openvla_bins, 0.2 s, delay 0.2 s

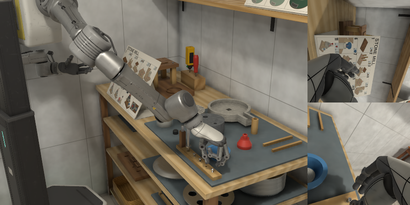R 202 199 1229, 4 93 38, 94 10 -33, 20, tips 16 32 134, 25 69 135, 7 69 136, -11 44 71. L -374 -220 1871, 68 -28 -67, -73 -29 -62, 104, tips 9 10 133, 25 -112 135, 6 -113 135, -11 -113 131. Base. Camera 1520, -3 -93 -37

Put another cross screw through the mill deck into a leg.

128 137 132 128 128 128 50 128 128 128 128 128 128 128 127 128 128 128 128 128 128 128 128 128 128 255 128 128 128 128 128 128 128 128 128 128 128 128 128 128 128
